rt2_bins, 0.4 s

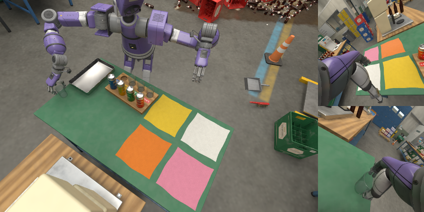R 475 -412 64, 0 0 -100, 84 -54 0, 54, tips 15 9 125, 23 79 125, 6 78 126, -10 40 66. L 358 459 339, 0 0 -100, -100 0 0, 96, tips 15 12 123, 21 -106 124, 4 -106 125, -13 -107 122. Base. Camera 1061 329 1035, -53 -4 -85, -18 98 6

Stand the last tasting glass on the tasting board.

0 128 128 128 128 128 128 142 128 130 128 128 123 128 128 122 128 128 128 128 128 128 128 128 128 128 0 128 128 128 128 128 128 128 128 128 128 128 128 128 128 128
